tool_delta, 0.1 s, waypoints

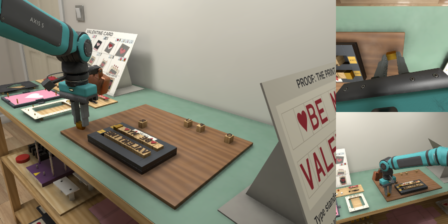R -258 315 697, 0 100 0, -88 0 47, 23. Camera 351, 1 37 93, 100 -3 0

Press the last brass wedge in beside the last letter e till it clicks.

R500500470500500500477
